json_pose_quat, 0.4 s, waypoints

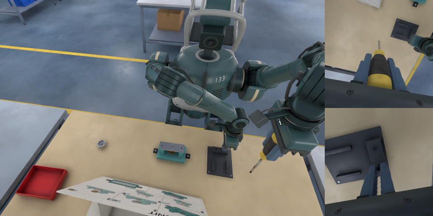R 278 136 46, 1 0 -100, -100 0 -1, 8. L 479 159 380, -1 0 -100, -100 -5 1, 29. Base. Camera 758 -59 790, -66 -13 -74, -18 98 -1
{"right": {"position": [0.278, 0.136, 0.046], "rotation": [0.001, -0.707, 0.707, -0.003], "gripper": 0.008}, "left": {"position": [0.479, 0.159, 0.380], "rotation": [0.003, 0.725, -0.689, -0.001], "gripper": 0.029}, "base": [0.000, 0.000, 0.000]}

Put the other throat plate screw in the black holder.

{"right": {"position": [0.279, 0.137, 0.039], "gripper": 0.005}, "left": {"gripper": 0.000}}
